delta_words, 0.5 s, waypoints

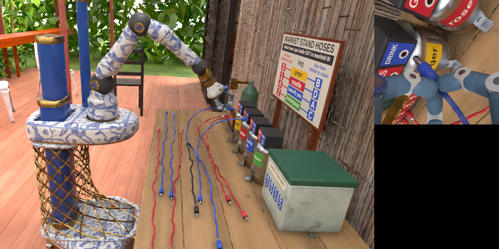R 230 413 1344, 62 78 3, -78 62 -4, 3, tips 0 -7 128, 10 4 133, -10 3 133. Base. Camera 606, 3 36 93, 100 -7 0

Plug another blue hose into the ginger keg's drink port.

R right 11 down 2 away 7 tipaway 0 close 3t500502500i487495490m512495490 B500500500
